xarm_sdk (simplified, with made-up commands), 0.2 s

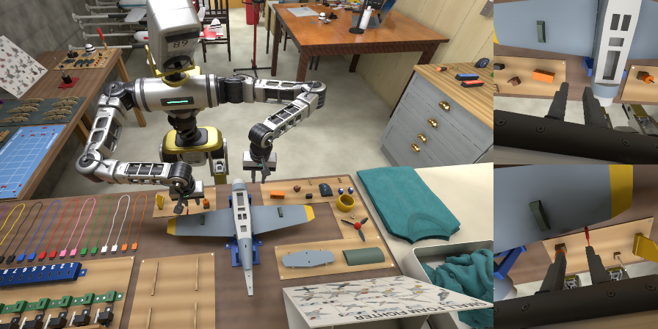R 376 18 102, -19 0 -98, 0 -100 0, 32. L 359 271 178, 0 0 -100, -18 -98 0, 24. Base. Camera 913 159 851, -68 8 -72, 12 99 0
right.set_servo_cartesian([376.1, 17.9, 102.1, 179.9, 10.8, -0.3])
right.set_gripper_position(246)
left.set_servo_cartesian([358.9, 271.2, 177.7, 180.0, 0.1, -10.2])
left.set_gripper_position(182)
base.move(0.0, 0.0, 0.0)

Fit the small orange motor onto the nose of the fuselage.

right.set_servo_cartesian([368.7, 40.0, 102.6, 180.0, 20.6, -0.2])
right.set_gripper_position(284)
left.set_servo_cartesian([358.9, 271.1, 177.7, 180.0, 0.1, -10.2])
base.move(0.1, 0.0, 0.0)
